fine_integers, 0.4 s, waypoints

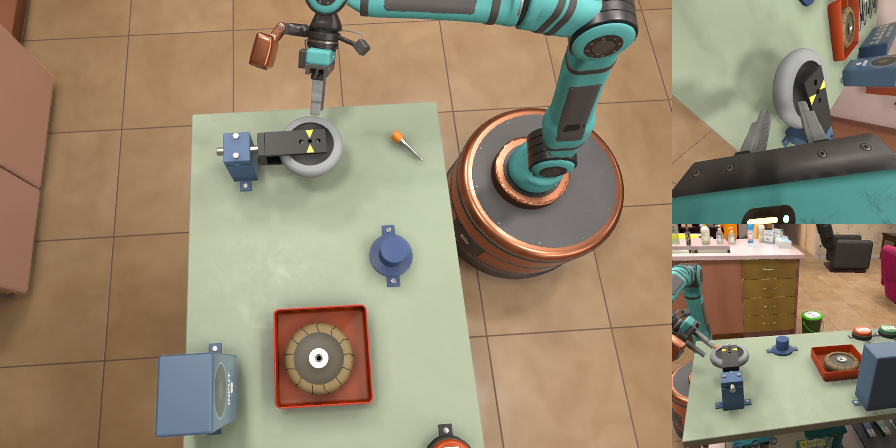R 758 236 1101, -2 73 -68, 0 68 73, 40. Camera 633 750 1996, 4 -28 -96, -99 -17 0
75752,23576,110134,132,-28595,-12465,3983

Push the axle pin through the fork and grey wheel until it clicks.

66630,22920,108079,-4021,-28732,-6707,3983
